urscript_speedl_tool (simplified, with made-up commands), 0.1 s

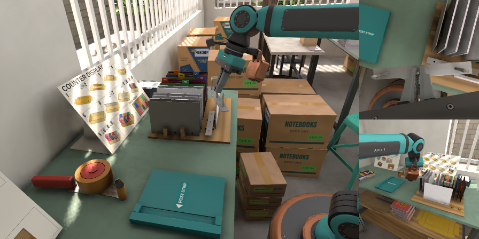R 115 324 748, -37 92 -10, -27 -1 96, 5. Base. Camera 1369, -3 51 86, 100 5 0

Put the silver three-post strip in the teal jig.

speedl(in_tool([0.133, -0.140, 0.108, 0.27, 0.02, -0.65]), a=5)
rq_move(254)
set_base([0.000, 0.000, 0.00])
